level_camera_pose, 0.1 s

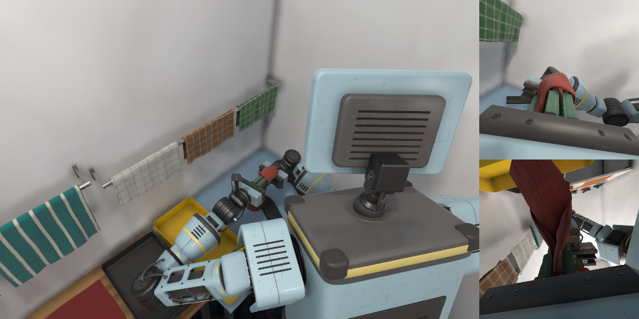R 81 852 725, -70 0 -71, 71 1 -70, 12. L 114 793 728, 67 1 74, 74 -13 -66, 4. Base. Camera 1099, 2 70 72, 100 -2 0
R520713431430500429571501430012 L528698432567501574574487434004 B500500500

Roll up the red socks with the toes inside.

R520715431430500429571501430012 L529698432567501574574487434004
